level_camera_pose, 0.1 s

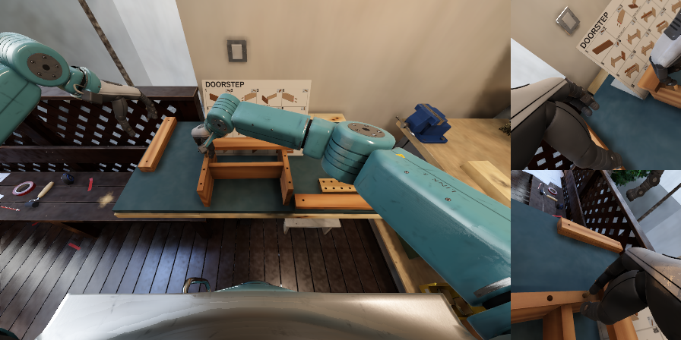R -163 419 409, -2 100 3, -77 -4 64, 7, tips 15 32 125, 15 63 125, 6 44 74. L -333 306 421, 0 100 0, -32 0 -95, 72, tips 15 -3 124, 21 -90 125, 4 -90 125. Base. Head 0 52. Camera 583, 0 78 62, 100 0 0
R459605352498600503423496564007t500500500i500500500m500500500 L417577355500600500468500405072t500500500i500500500m500500500 B500500500 E500500

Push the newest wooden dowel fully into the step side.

R460611352500600501423499564006i501497500 L417577356500600500468500405072m500501500 E500499
